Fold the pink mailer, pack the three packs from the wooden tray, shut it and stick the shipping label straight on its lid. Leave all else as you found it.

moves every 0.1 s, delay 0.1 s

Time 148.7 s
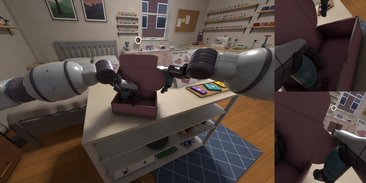C532 R536567371476594524495474596040t522528653i529588655m506588654e652531275 L489590366497600507423502437029t522466654i530418655m506417655e368545297 E501532

R477507496517503494500i501500499 Lm499500500
R477507500516504492500e482509525
R477507505516504491500e478508529
R477506511516505492500e473510532
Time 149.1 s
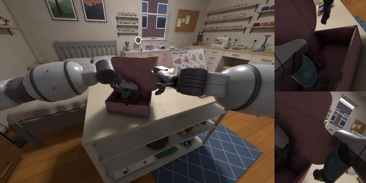C532 R528568369483587547496452587040t522528653i530588654m506588654e648536282 L489590366497600507423502437029t522466654i530418655m506417655e368545297 E501532

R477507516515505493500e469512533
R479508521512504494500e470510530
R483509525507503495500e476507524
R488509522i499500501
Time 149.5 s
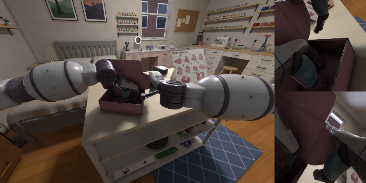C532 R519567375493576565497435576040t522528653i530588654m506588654e638539293 L489589366496600507423502437029t521466654i530418655m505417655e368545297 E501532

R494508514
hold
R500506503i500499500
hold
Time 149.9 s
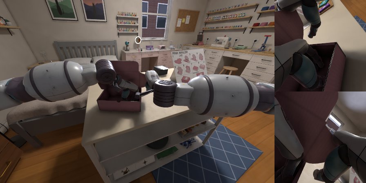C532 R516568380495574567496433574040t522528653i530588655m506588654e634540297 L489589366497600507423502437029t521466654i530418655m505417655e368545297 E501532

hold
R503506499499500499500
R508505492497499500500
R513502485495499501500
R517499480493498502500e520492480
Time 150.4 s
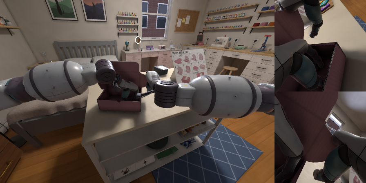C532 R518569378494576565496435576040t522528653i530588655m506588654e636540295 L489589366497600507423502437029t522466653i530418655m505417655e368545297 E501532

R518497481491497503500e524489476 Lt499501500
R519498486488496505500e525489473
R521498492485496506500i500500499
R522498497483496507500 Lt499501499
